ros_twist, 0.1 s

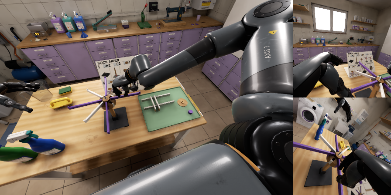R 513 -26 282, 4 3 -100, 55 84 5, 16, tips 16 31 123, 25 63 125, 6 63 125, -13 40 67. L 539 333 378, 7 -69 -72, -99 7 -16, 96, tips 17 13 122, 29 -106 123, 6 -107 125, -18 -107 121. Base. Head -20 52. Camera 121 -26 716, 58 -21 -78, -34 -94 0

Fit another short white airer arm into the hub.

right_twist: {linear: {x: 0.047, y: -0.213, z: 0.002}, angular: {x: -0.04, y: 0.02, z: 0.34}}
right_gripper: {position: 0.016}
right_thumb: {thumb_x: 0.000, thumb_y: 0.000, thumb_z: 0.000}
right_index: {index_x: 0.000, index_y: 0.000, index_z: 0.000}
right_middle: {middle_x: 0.000, middle_y: 0.000, middle_z: 0.000}
right_ring: {ring_x: 0.000, ring_y: 0.000, ring_z: 0.000}
left_twist: {linear: {x: 0.000, y: 0.000, z: 0.000}, angular: {x: 0.00, y: 0.00, z: 0.00}}
left_gripper: {position: 0.096}
left_thumb: {thumb_x: 0.000, thumb_y: 0.000, thumb_z: 0.000}
left_index: {index_x: 0.000, index_y: 0.000, index_z: 0.000}
left_middle: {middle_x: 0.000, middle_y: 0.000, middle_z: 0.000}
left_ring: {ring_x: 0.000, ring_y: 0.000, ring_z: 0.000}
cmd_vel: {linear: {x: 0.000, y: 0.000}, angular: {z: 0.00}}
head: {pan: 0.00, tilt: 0.00}
